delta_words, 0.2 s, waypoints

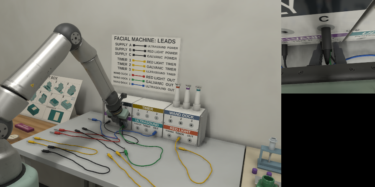R -71 476 1179, 27 81 52, 89 -1 -45, 23. Base. Camera 509, 1 25 97, 100 -4 0

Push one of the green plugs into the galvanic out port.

R left 1 up 6 near 4 tipaway 0 B500500500
